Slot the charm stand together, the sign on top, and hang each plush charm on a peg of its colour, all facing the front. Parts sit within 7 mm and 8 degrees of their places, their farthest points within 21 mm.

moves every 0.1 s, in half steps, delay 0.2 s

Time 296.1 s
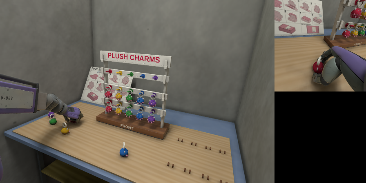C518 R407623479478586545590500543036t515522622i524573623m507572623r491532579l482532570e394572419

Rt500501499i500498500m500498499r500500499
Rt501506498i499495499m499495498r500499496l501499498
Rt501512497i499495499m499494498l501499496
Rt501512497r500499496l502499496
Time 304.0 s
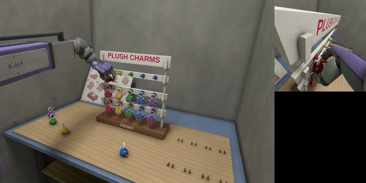C518 R460558480514589543595501469045t515518622i524577623m507578623r491531578l482532570e420517439

R475508445496486499500
R477516458492476497500
R479520480491468497500
R479524493489464496500
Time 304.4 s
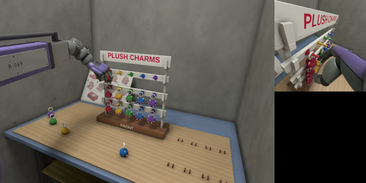C518 R456559471511590542597499476046t515517622i524578623m506579623r491531578l482532570e417518428

R479524495489464496500
R481524493489464496500
R481524493488464498500
R481522493488464498500
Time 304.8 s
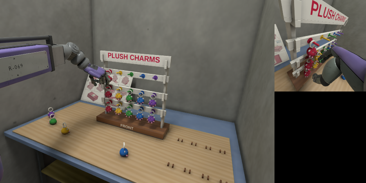C518 R451564470505593537600495499047t515517622i524578623m506579623r491531578l482532570e416521423

R481522493491464497500
R479524493491464497500
R479524493491464497500
R481522493491464497500
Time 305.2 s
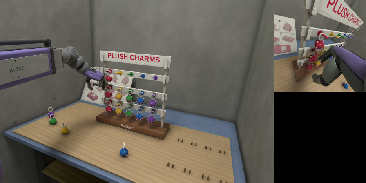C518 R447570468498596529596494526047t515517622i524578623m506579623r491531578l482532570e416525419

R482524491491464497500
R480524491491464497500
R477524492490464499500
R477522492490464499500
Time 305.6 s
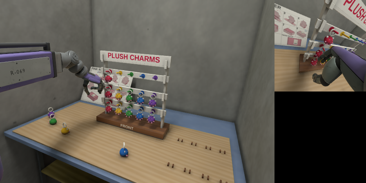C518 R442575467494598521586494551047t515517622i524578623m506579623r491531578l482532570e417528415

R479522493492464497500
R480524491492464497500
R480524491492462499500
R480522491494462500500
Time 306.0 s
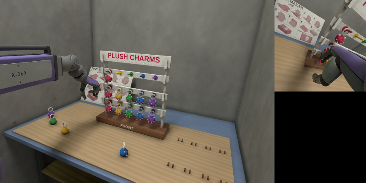C518 R437581465492599512569497572047t515517622i524578623m506579623r491531578l482532570e418531412

R478522490494462500500
R479524488494462500500
R479524488494462500500
R479522488496464501500
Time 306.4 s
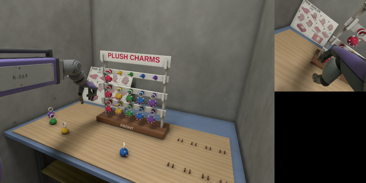C518 R432586464491599504547500588047t515517622i524578623m506579623r491531578l482532570e420534411

R479522488496464501500
R479522488496462501500
R479522488497462503500
R479522488497462503500
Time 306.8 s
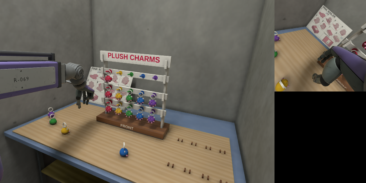C518 R427591461491600498521504598047t515517622i524578623m506579623r491531578l482532570e422538410

R479522486497462503500
R479522486497462503500
R478522484498462506500
R478522484498462506500
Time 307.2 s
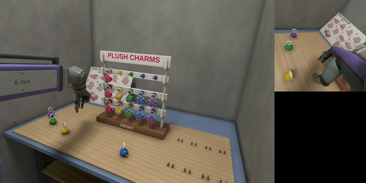C518 R422596459491599493493507600047t515517622i524578623m506579623r491531578l482532570e425541411

R480520484498464506500
R480520484500464506500
R478520484499462508500
R478520484499462508500
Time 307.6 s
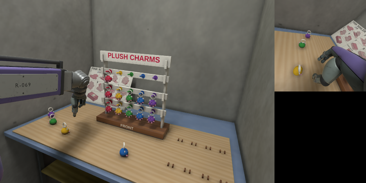C518 R418601456490599489466507594047t515517622i524578623m506579623r491531578l482532570e427546413

R481520483499464508500
R481520483500464511500
R481520483500466511500
R483524483499472508500
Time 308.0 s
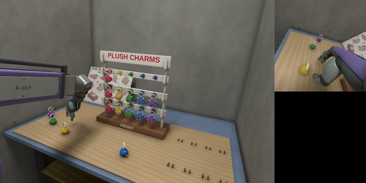C518 R412607452488598486439504579047t515517622i524578623m506579623r491531578l482532570e430552417

R488528485500480506500
R491532488501490504500
R494530492499496502500
R498518495
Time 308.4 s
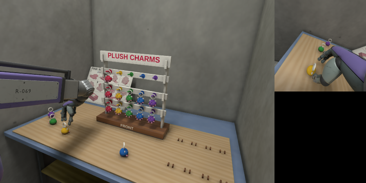C518 R409612449486598483426500567047t515517622i524578623m506579623r491531578l482532570e431557419

hold
hold
hold
R501498498
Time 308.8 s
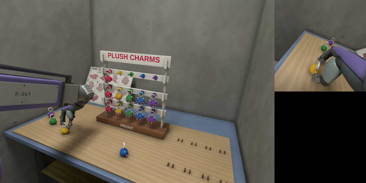C518 R408616448485597483424500565047t515517622i524578623m506579623r491531578l482532570e430560419

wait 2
R499512496
R499524496t500502500i500498500m500497500
R498530495t500505500i500495500m500494500
R498528495t500509500i500491500m500494500
R499518496t500506500i500493500m500494500
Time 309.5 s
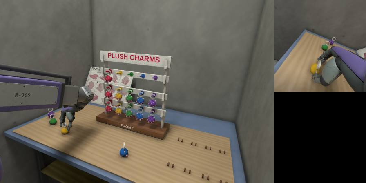C518 R408619448485597483424500565046t515517622i524578623m506578623r491531578l482532570e430563419

Ri500494500m500498500
Rt500502499i500497499m500497499
Rt501507498i499495499m500495498r500499497l501500499
Rt501512497i499494499m500493498r500499496l501499496
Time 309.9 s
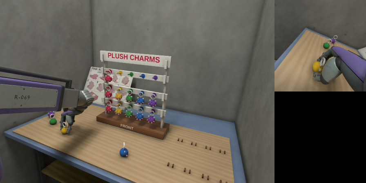C518 R407622448485597483424500565035t515522622i524571623m506573624r491531578l482532570e430566419

Rt501512497i499494499r500499496l502499496
Rr500499496l502499496
Rr500499496l502500496
Rr500499496l501499496
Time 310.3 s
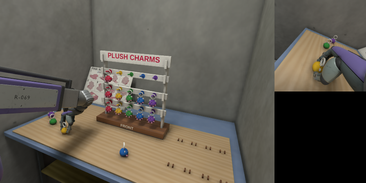C518 R407623448485597483424500565033t515523622i524570623m506572623r492530575l483531566e430566418

Rr500499496l501499496
Ri499493499r500499496l500499496
R501498498500508500500
R501498496500518500500r500499496l500500498
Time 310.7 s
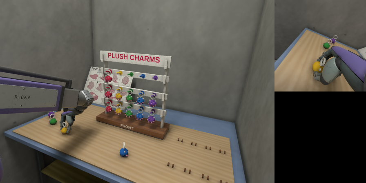C518 R407623448485597483424500565032t515523622i524570623m506572623r492529571l484530561e430566418

R501496496500532500500r500499496l500501498
R503496497500544500500
R503498497502550501500
R501500496502550501500m500496499r500501497
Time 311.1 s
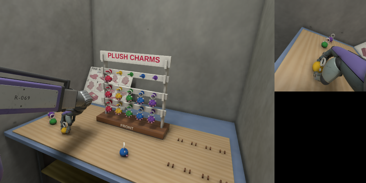C518 R407622448483597486437500577032t515524622i524570623m506571623r492528567l483531558e428565412

R501502496500538500500
R501504496500524500500
R501502498500514500500
hold
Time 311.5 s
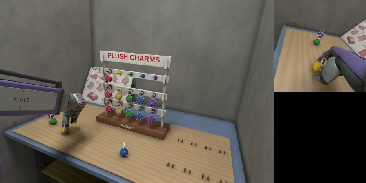C518 R407622448479597492462499592032t515524622i524570623m506571623r492528565l483531557e424565405

R503502499
hold
R501498498500500500500
hold
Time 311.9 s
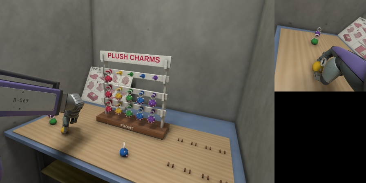C518 R407622448478597493468499595031t515524621i524570623m506571623r492528565l483531557e423565404

hold
hold
Rt502509498i499493499m500497499
Rt501504500i500497500m500499500r500500499
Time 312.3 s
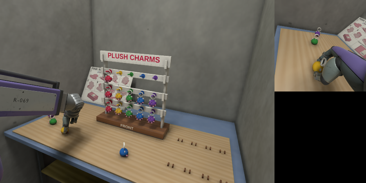C518 R407622447478597493468499595031t515524621i524570623m506570623r492528565l483531557e423565404

Rt500499500i500501500m500501500r500500501
Rr499500500
Ri500501500m500501500r500500499
Rt500499500i500501500m500502500r500500499
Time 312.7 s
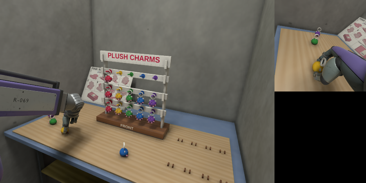C518 R407622447478597493468499595034t515522622i524572623m506571623r492528565l483531557e423565404

Rt500498500i500502500m500503500
Rt500494500i499507500m500508500r500500502l500500502
Rr500501506l500500506
Rm500504500l500499507
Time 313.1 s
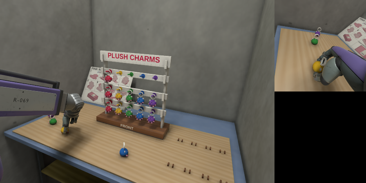C518 R407622447478597493468499595039t515520622i524575623m506575623r492528566l483531557e423565404

Ri500501499l499500506
Rr499501503
Rt500498500i500501500m500501500r499501503l500500502
R501500498500490500500i500502500m500502500l500501502
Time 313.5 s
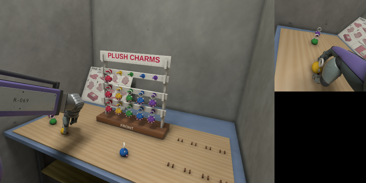C518 R407622447478597493468499595047t515517622i523579623m506579623r492529572l482531564e423565404

R503500497501480498500r500501503l500501502
R503500497501476498500r500501503l500501502
R501498496500478500500r500501503l500501502
R501498498497484503500l500501505
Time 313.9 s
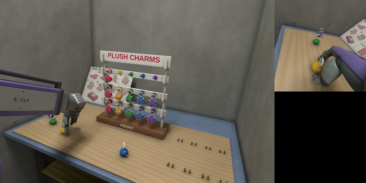C518 R407622447480598491457499590050t515515622i523581623m506581623r491531576l482532566e425565406

R503498499495490507500
R504498501494492511500r500500501
R504498501491490514500
R504500501488488517500
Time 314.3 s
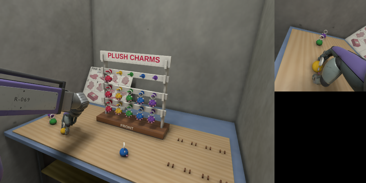C518 R407622447478597487450500586051t515515622i523581623m506581623r491531578l482532570e427565409

R506500502487486519500
R505500504487488519500
R505500504488488517500
R504500501491490514500
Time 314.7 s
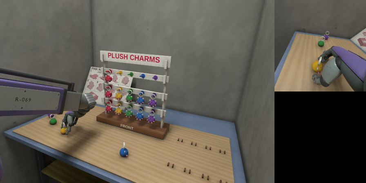C518 R408622447466591475441500581051t515515622i523581623m506581623r491531579l482532571e435569418

R503500499492494510500
R501498498496496505500
hold
hold
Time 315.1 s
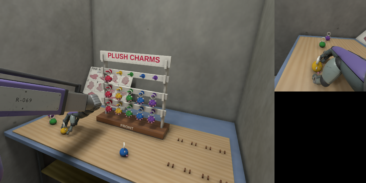C518 R408622447461587469437500578051t515515622i523581623m506581623r491531579l482532571e438571422

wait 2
R498500499497500497500
R496500501495498496500t500501500i500497500m500499500
R494500500494498494500t500504500i500493500m500495500
R494500500494498494500t500508500i500490500m500492500
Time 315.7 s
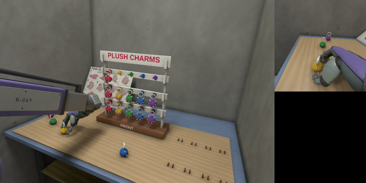C518 R408622447462587468437501577051t515515622i523581623m506581623r491531579l482532571e438571423

Rt500510500i500489500m500490500
Ri500496500m500494500
Rt500502500i500496500m500496500
Rt500500499i500499500m500499500r500500499l501500500
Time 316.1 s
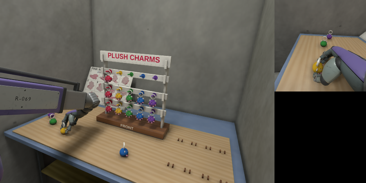C518 R407623448466587464436506576036t515521622i523571623m506573623r491531579l482532571e436570425

Rt501505498i500497499m500497499r500499496l501500498
Rt501511497i499496499m500496498l502499496
Rr500499496
Rt501511498i499494500m500495499r500499496l502499496
